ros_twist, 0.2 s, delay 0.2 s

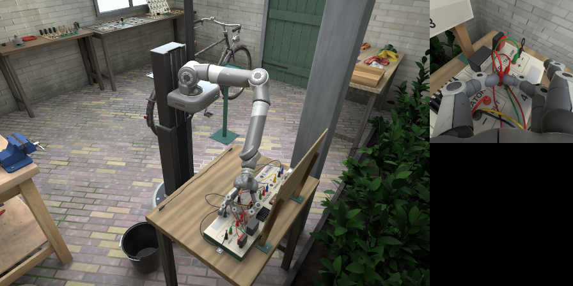R 646 -439 74, 31 -79 -53, -90 -43 11, 4, tips 0 -16 158, 30 95 176, 0 12 161, -30 94 176. Base. Camera 973 -1177 1039, -43 68 -59, 84 54 1

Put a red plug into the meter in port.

twist: {linear: {x: 0.000, y: 0.000, z: -0.018}, angular: {x: 0.00, y: 0.00, z: 0.00}}
gripper: {position: 0.000}
thumb: {thumb_x: 0.000, thumb_y: 0.000, thumb_z: 0.000}
index: {index_x: 0.000, index_y: 0.000, index_z: 0.000}
middle: {middle_x: 0.000, middle_y: 0.000, middle_z: 0.000}
ring: {ring_x: 0.000, ring_y: 0.000, ring_z: 0.000}
cmd_vel: {linear: {x: 0.000, y: 0.000}, angular: {z: 0.00}}
